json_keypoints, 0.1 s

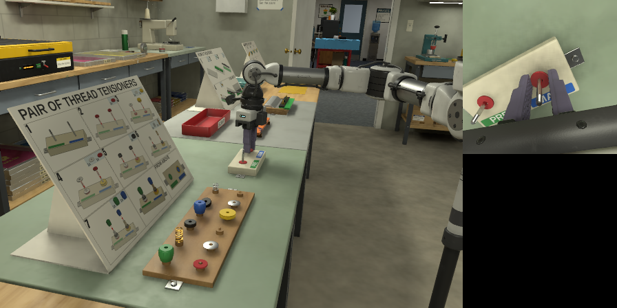R 642 -415 41, 1 0 -100, -54 -84 0, 22. Camera 781 711 399, -7 -94 -32, -100 7 3
{"arm": {"points": [640.1, -414.9, 160.5, 652.9, -397.5, 40.6, 630.3, -433.1, 40.5]}}

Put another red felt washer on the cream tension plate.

{"arm": {"points": [640.0, -415.1, 158.4, 656.8, -391.6, 38.5, 626.1, -439.8, 38.4]}}
